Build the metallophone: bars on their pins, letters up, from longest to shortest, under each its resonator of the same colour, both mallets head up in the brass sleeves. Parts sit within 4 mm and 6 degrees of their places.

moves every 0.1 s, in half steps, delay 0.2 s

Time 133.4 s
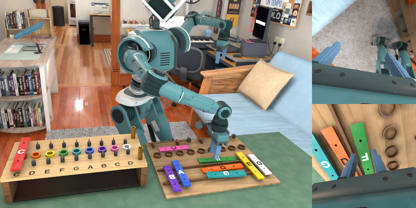C524 R572671493500600501481499598036e502587484 L604608660499600500449499414110e562553722

R500522500
R498522501500500500500
hold
hold
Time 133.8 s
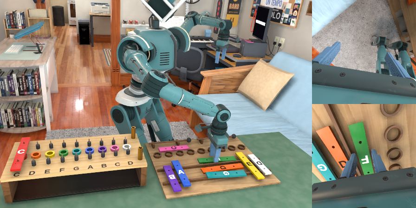C524 R572673493501600499481501598036e503589484 L604608660500600499449499414110e562553722

hold
R498500501
R498480501
R500464500
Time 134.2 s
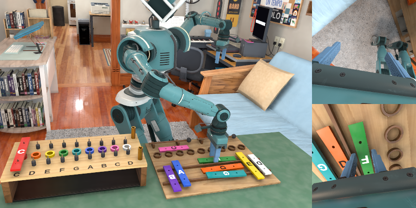C524 R572673493501600499481501598036e502588484 L604608660499600499449499414110e562553722

R500462500
R500480500
R500494500
hold
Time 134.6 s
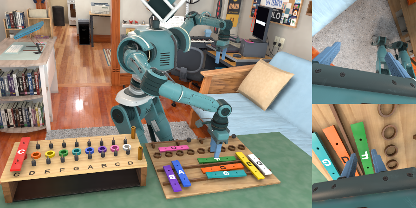C524 R572667493500600500481500598036e501586483 L604608660499600500449499414110e562553722

hold
R488512498
R479526496
R483532496e497506499
R496532500
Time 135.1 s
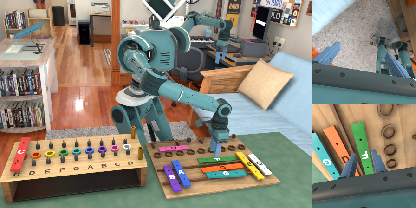C524 R570669493500600500481500598036e499587483 L604608660499600500449499414110e562553722

R501526502
R500520500
R500512500
hold
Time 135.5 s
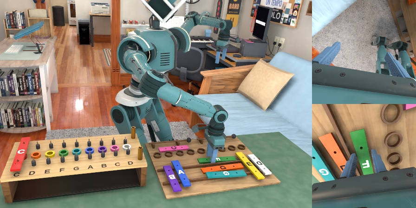C524 R569675493500600501481500598036e500588483 L604608660499600500449499414110e562553722

R500500500
hold
R500500500500502500485
hold
